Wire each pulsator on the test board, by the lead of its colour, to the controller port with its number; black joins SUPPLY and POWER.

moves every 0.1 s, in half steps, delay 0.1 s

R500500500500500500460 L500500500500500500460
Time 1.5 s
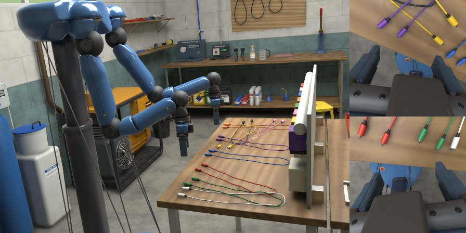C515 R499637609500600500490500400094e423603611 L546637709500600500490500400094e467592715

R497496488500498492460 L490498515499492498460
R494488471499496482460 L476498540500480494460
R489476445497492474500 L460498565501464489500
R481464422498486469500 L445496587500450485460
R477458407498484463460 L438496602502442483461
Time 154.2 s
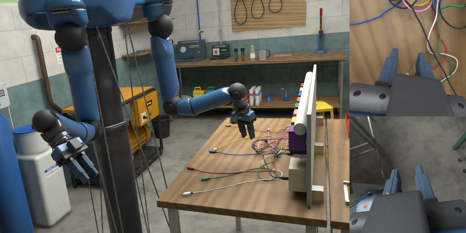C515 R426606493558573465448500414029e406594586 L572634627520596518568500427034e490594651

B500504503
B499513511
B498525521
B497536530
B497544536
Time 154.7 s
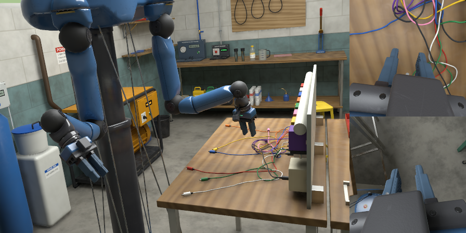C515 R436607497560573468452501412029e411594589 L576633637520596520571500430034e493594656

B496547538
B496545537
B497538532
B498528525
B499516515
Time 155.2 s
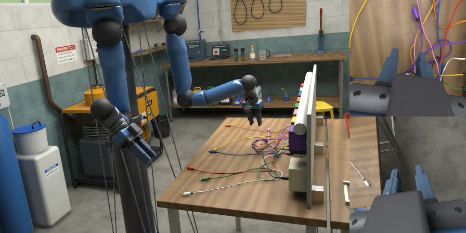C515 R472605519563573475464499407029e433594605 L592635677516596521580500440034e505594682

hold
hold
hold
hold
hold
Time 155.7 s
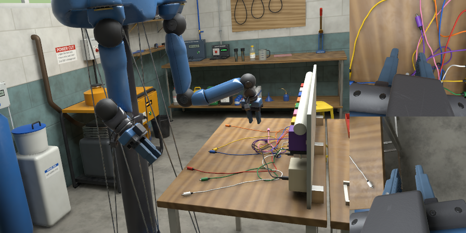C515 R474606520564573477466500406029e436594608 L592634679517596522581500441034e507594687

hold
hold
hold
hold
hold
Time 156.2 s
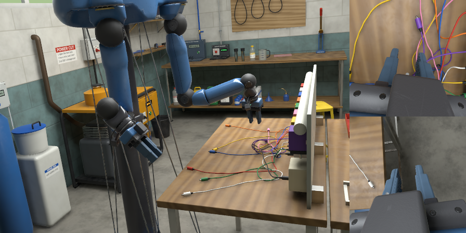C515 R475606521564573477466500406029e437594608 L592634680516596522581500441034e507594687

L511512503500488500500
L525526510500476500500
L539540514500462500500
L545546515500452500500
L544544511500452500500
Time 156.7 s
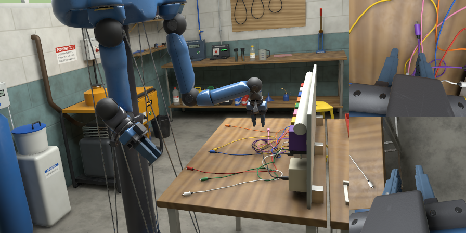C515 R475606521564573477466500406029e437594608 L598641682511596525592500461034e513593686

L538538508500458500500
L527530507500470500500
L518520505500480500500
L509510504499490498500
hold
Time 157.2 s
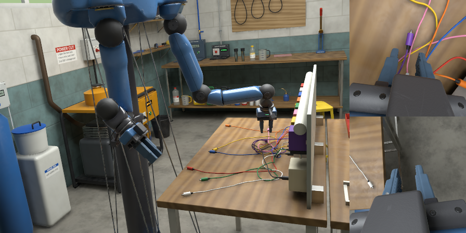C515 R475606520564573477466500406029e437594608 L607649684502596528600500490034e526591684

hold
L500498500
hold
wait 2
L502498499
hold
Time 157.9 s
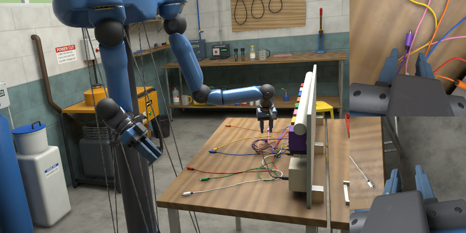C515 R475606520564573477466500406029e437594608 L607649685503596527600500490034e527590684

hold
hold
L498514509488502501485
L499530519474504503500
L500542523472504503500
L501544518476504504500
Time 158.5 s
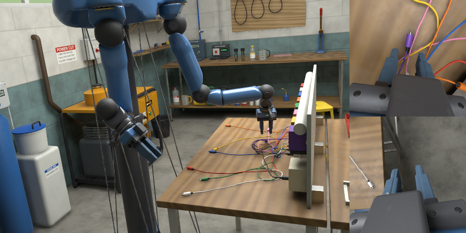C515 R475606520564573477466500406029e437594608 L607652686502598518599500489030e526591686

L501536510484504502500
L501528504
L500518500500500500500
L500510500
hold
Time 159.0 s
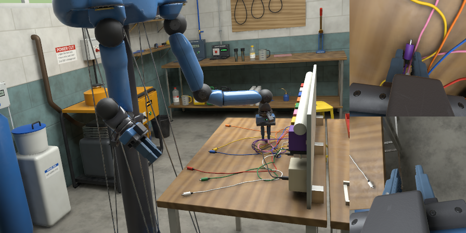C515 R475606521564573477466500406029e437594608 L607662689500600506599500487019e528590688

hold
hold
hold
hold
L500504500
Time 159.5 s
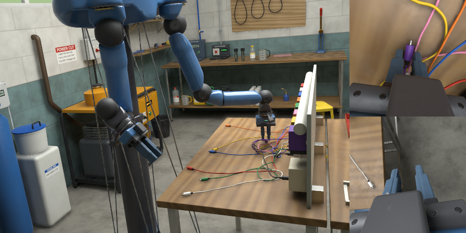C515 R475606521564573477466500406029e437594608 L607662689500600506599500487019e528590688

L500508500
L500508500
L500508500
L500508500
L500508500
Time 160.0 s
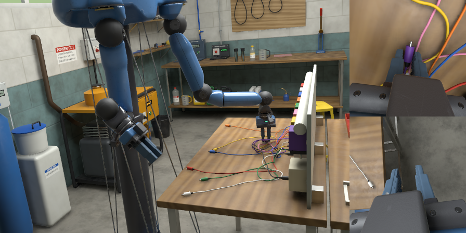C515 R475606521564573477466500406029e437594608 L607664689500600506599500487019e528590688

hold
hold
hold
L501500502500500500481
hold
L500500500
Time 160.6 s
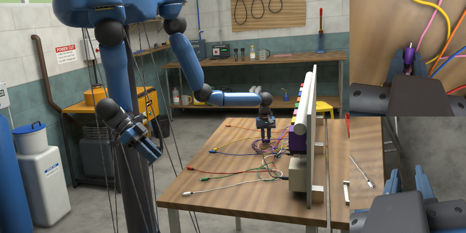C515 R475606520564573477466500406029e437594608 L607665689500600506599500487019e529590688

hold
hold
hold
hold
hold
L497470497500502500500
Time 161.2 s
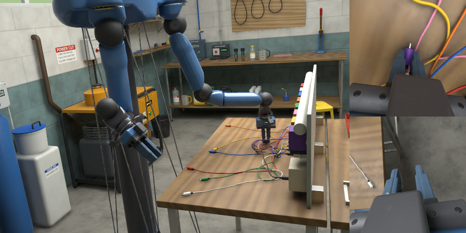C515 R475606521564573477466500406029e437594608 L607665689500600506599500487014e529590688

L495440489502508499500
L488430462502522499500
L479432431504536499500
L473442410506542498500
L471456400504544499500
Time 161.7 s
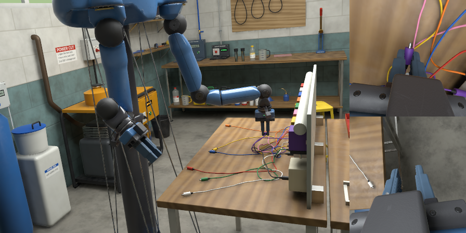C515 R475606521564573477466500406029e437594608 L605651681503600508596500471014e524591686

L470466396504544499500
L470468396504544499500
L469470394503544497500
L469470394501542498500
L469470394501542498500
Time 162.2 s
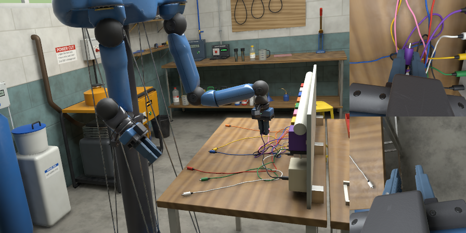C515 R475606521564573477466500406029e437594608 L597641653509599511576500435014e519592680

L469470394503544497500
L469470394503544495500
L471470394501542496500
L472470396501542498500
L469468394501544498500
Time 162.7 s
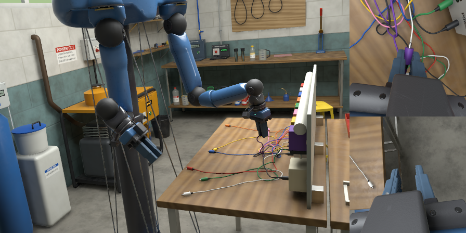C515 R475606520564573477466500406029e437594608 L588633623517598508543500410014e521590671

L469470394499544496500
L469470394499542496500
L469470394499542496500
L469468392498544494500
L473468391498544494500
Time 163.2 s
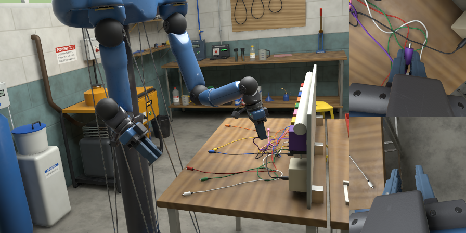C515 R475606521564573477466500406029e437594608 L580625594523597501503500400014e523586658

L477470392499542496500
L490476395497538497500
L505482405497534497500
L521492434498522499500
L532502466498510499500
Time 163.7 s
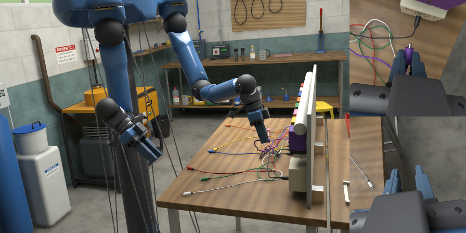C515 R475606520564573477466500406029e437594608 L576618565525596491466500406014e526576640

L526504489
L510500499500500500500
hold
hold
hold
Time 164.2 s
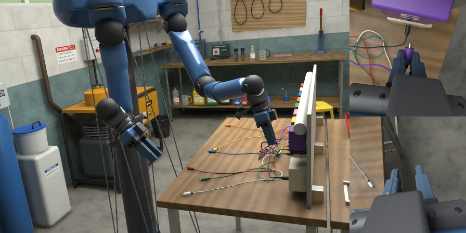C515 R475606521564573477466500406029e437594608 L581618561525596489461500408014e529573637

hold
L515500502
L532498504501498502500
L535498501
L529498494
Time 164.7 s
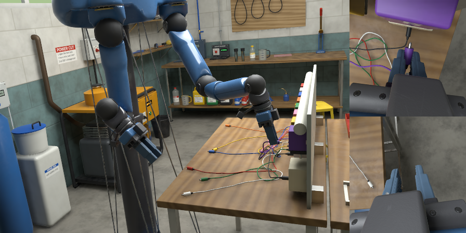C515 R475606520564573477466500406029e437594608 L584618561525596490462500408014e531571636

L523500492
L518498491
L518498491
L522500490
L528498488
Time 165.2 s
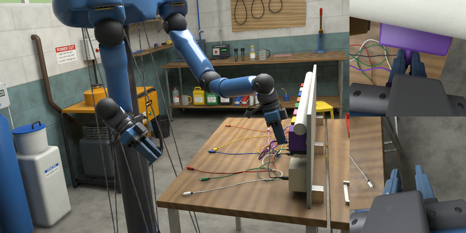C515 R475606521564573477466500406029e437594608 L590618559524597490462500407014e535567633

L531498485
L531500485497500497500
L522500490
L509500495
L498500499
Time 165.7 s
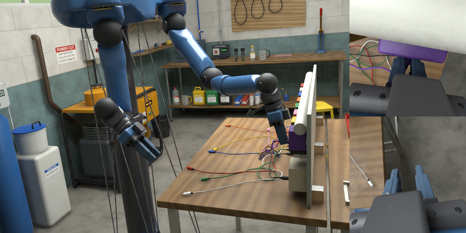C515 R474606521564573477466500406029e436594608 L592618559523597491462500408014e537564631

L496500501
hold
hold
hold
L498500501500500500515
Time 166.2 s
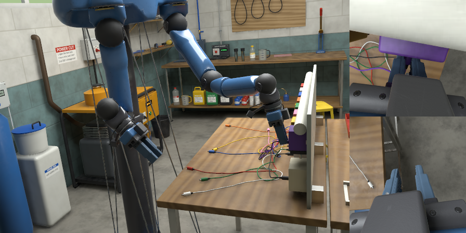C515 R475606520564573477466500406029e437594608 L592618559524596490462500407014e536566633

hold
hold
hold
L498494501500500500506
L493476506
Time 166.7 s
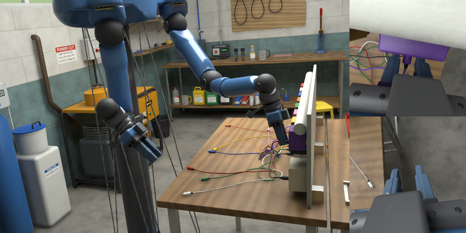C515 R475606521564573477466500406029e437594608 L592618559524596490462500408029e536567633

L493460519
L500464552
L508478585
L515498608
L522512618
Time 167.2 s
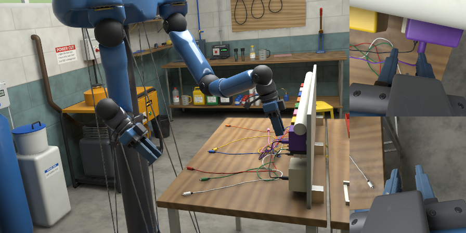C515 R475606520564573477466500406029e437594608 L591611569524596490462500408035e534573640

L525522622
L524526620502498499500
L526526617502488499500
L526526617502476499500
L524526620500466500500
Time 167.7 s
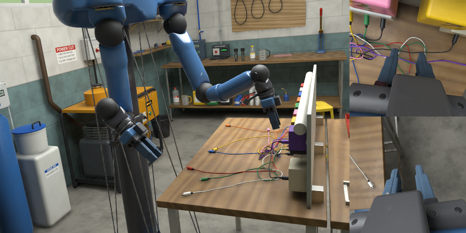C515 R475606521564573477466500406029e437594608 L597616602525596490465500406035e529585661

L524524620500456500500
L526524619502452499500
L526526619502452499500
L525526622502452499500
L524524620500452500500
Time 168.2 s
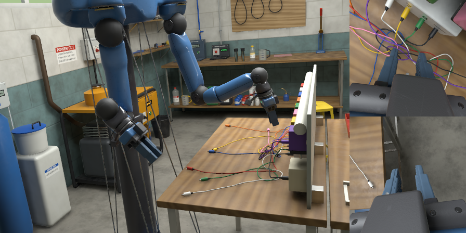C515 R475606521564573477466500406029e437594608 L604623635527596501504500400035e524590675

L524524620500452500500
L522524620502452499500
L522524620502452499500
L522524620502454499500
L524524618502454499500
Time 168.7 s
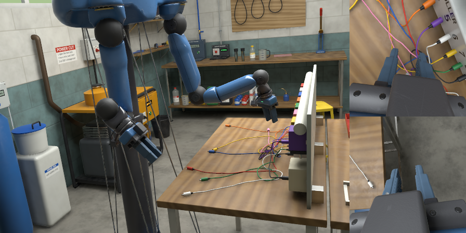C515 R475606521564573477466500406029e437594608 L610630668523596512548500412035e522592683

L524524618502452499500
L524524618502452499500
L522524618502452499500
L522526618502454499500
L523528616501454498500
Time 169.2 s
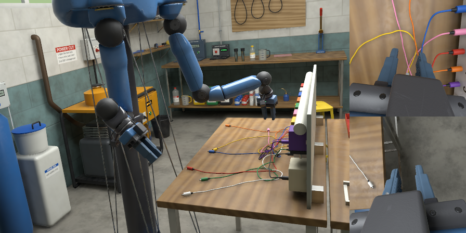C515 R475606520564573477466500406029e437594608 L616637701515596522582500443035e528590688

L521532608501456498500
L519536592502462499500
L513538563500476500500
L509536533500488500500
L503522512
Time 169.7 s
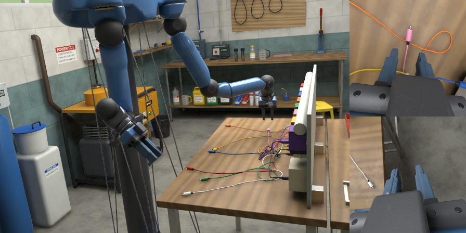C515 R475606521564573477466500406029e437594608 L620647728506596526597500476035e538586696

hold
hold
hold
L503514503500500500484
L505532509
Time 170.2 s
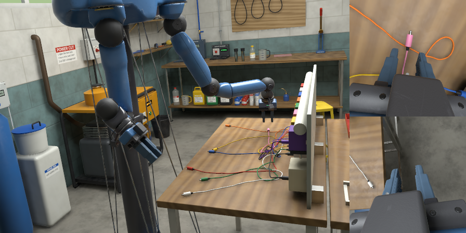C515 R475606520564573477466500406029e437594608 L621649729506596527597500477035e539585697

L506542513
L505544511
L503538510501498498500
L500528506
L499518504
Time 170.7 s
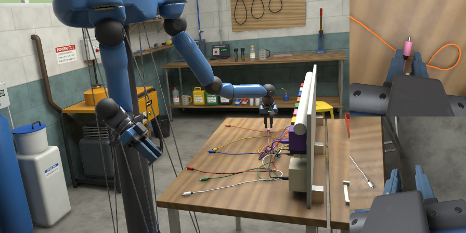C515 R475606521564573477466500406029e437594608 L622660732506596527598500478019e543584698

L501510502
hold
hold
hold
L500502500
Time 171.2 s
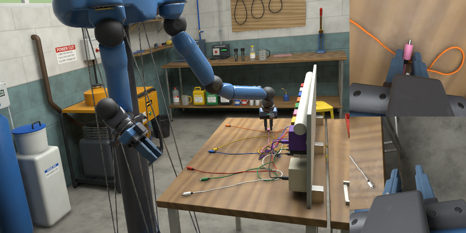C515 R475606521564573477466500406029e437594608 L622663732507596527598500478019e544583699

L501506502
L501508504
L501508502
L501508502
L501510502
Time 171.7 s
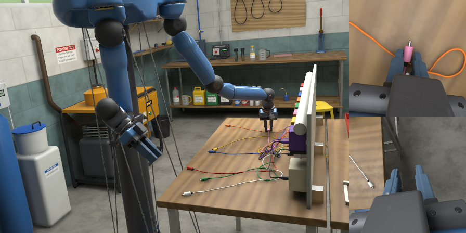C515 R475606521564573477466500406029e437594608 L622665733506596527598500478019e545583699

L499508502
hold
hold
hold
hold
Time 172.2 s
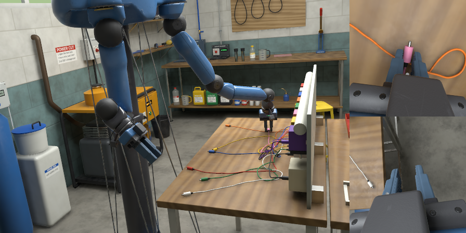C515 R475606520564573477466500406029e437594608 L622665733507596527598499478019e545582699

hold
L499508502501500502491
L499508502501500502491
L499508502500500500491
L498508501500500500493
L496508501501500502493
L496508501501500502493
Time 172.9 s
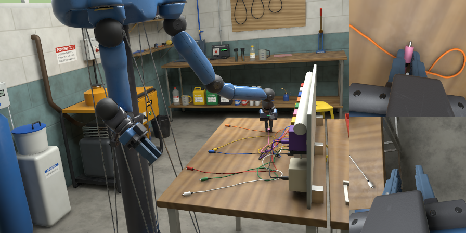C515 R475606520564573477466500406029e437594608 L623665733507596527598499478014e545582699

hold
hold
L496478499
L493448489501500504500
L489430459
L479428429
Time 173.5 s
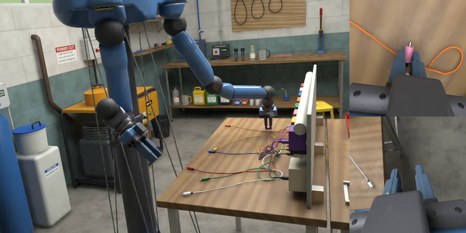C515 R475606521564573477466500406029e437594608 L622660732506596527598500478014e543584698

L473438408
L470452398500502500500
L471462394498510501500
L473466391499522502500
L473468391499540502500
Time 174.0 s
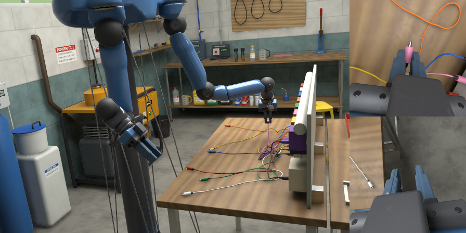C515 R475606520564573477466500406029e437594608 L615644708507596527597500475014e531589689

L472468389498556501500
L472466389500562500500
L472466389500562500500
L474468389498562501500
L474468389499562502500
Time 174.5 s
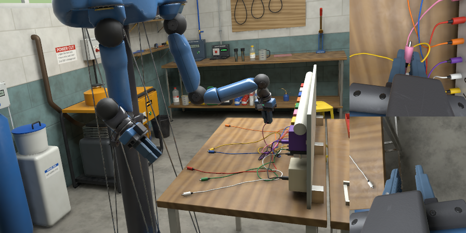C515 R475606521564573477466500406029e437594608 L608635678519596521573501432014e521592684

L474468389501562502500
L474468389500564500500
L472466388498564501500
L472466388498562501500
L474466387498562501500
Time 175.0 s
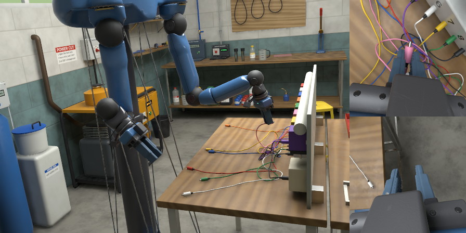C515 R475606521564573477466500406029e437594608 L601626647527596507522501402014e518592680

L478468388499562502500
L492474392501558502500
L506480401500550500500
L522490430498532501500
L533500462498514501500
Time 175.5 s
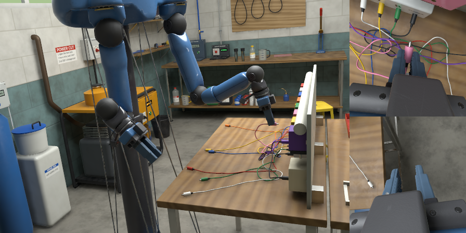C515 R475606521564573477466500406029e437594608 L597618618526596493468502405013e524589670

L525504487
L510500497
hold
hold
L498500501500500500500
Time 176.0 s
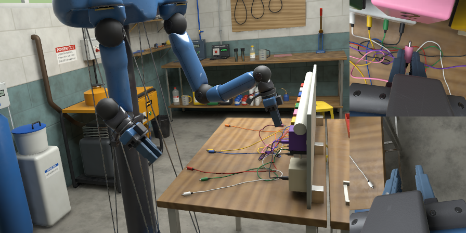C515 R475606521564573477466500406029e437594608 L602618612526596490462501408013e529587666

hold
hold
L500502500
hold
hold
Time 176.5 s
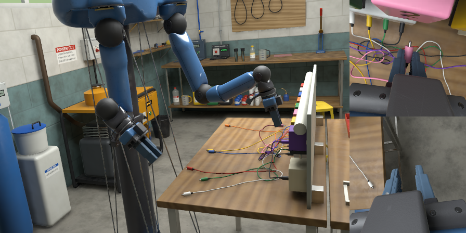C515 R475606520564573477466500406029e437594608 L602619612526596490462501408013e529587666

hold
L516492504498500499500
L531488506
L535490499
L531496492
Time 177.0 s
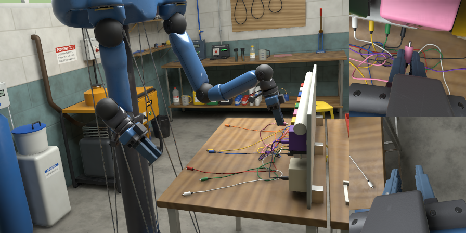C515 R475606521564573477466500406029e437594608 L606617613526596489462500408013e530586666

L525498491
L519498493
L518498491
L520498490499500498500
L526498489
